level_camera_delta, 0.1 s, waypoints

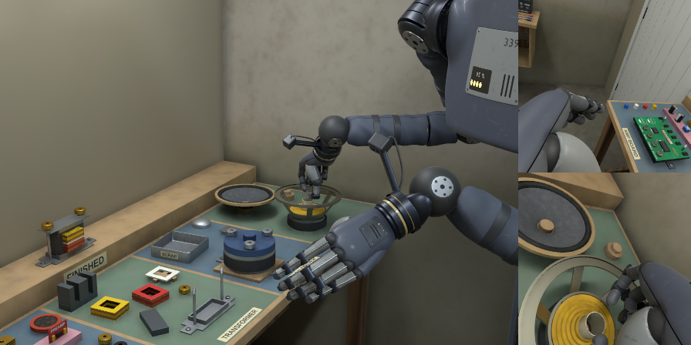R 128 601 1667, -3 100 0, -26 -1 97, 21, tips 16 22 107, 17 71 108, 6 44 69, -10 40 61, -22 40 55. L 60 436 925, -75 60 29, 41 7 91, 96, tips 15 12 123, 21 -106 124, 4 -106 125, -13 -107 122, -28 -104 102. Camera 678, 0 31 95, 100 -1 0

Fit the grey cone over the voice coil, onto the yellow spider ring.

R480460500500500500496t501502499i500498500m500500505r500500506l501499505 L500500500
